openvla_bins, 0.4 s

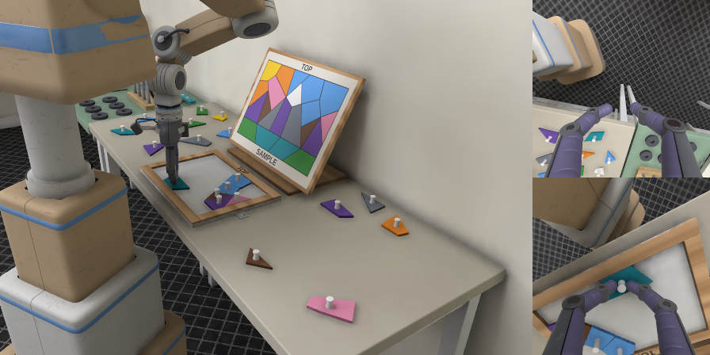R -220 -4 1097, -2 89 45, -8 -45 89, 12, tips 0 -14 146, 0 15 147. L -657 -258 1269, -2 89 45, -74 -32 59, 25, tips 0 21 146, 0 -21 146. Base. Camera 528, 2 -89 -45

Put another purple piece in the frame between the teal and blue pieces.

128 128 128 128 128 128 48 128 126 128 128 129 128 128 128 128 128 128 128 50 128 128 128 128 128 128 128 128 128
